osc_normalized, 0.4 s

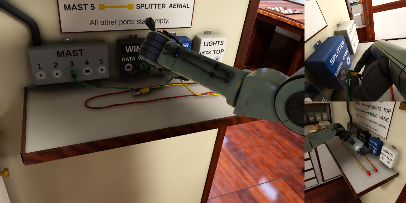R 738 -104 54, 69 -27 -67, -38 -92 -2, 4, tips 22 40 129, 24 73 132, 8 52 89, -14 48 80. Camera 160 463 415, 65 -55 -52, -62 -79 6

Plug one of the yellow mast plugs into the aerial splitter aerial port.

[0.008, -0.001, -0.001, 0.000, 0.000, 0.000, 1.00, 0.014, 0.110, -0.061, 0.018, -0.097, -0.061, 0.001, -0.006, -0.037, 0.000, 0.000, -0.028]
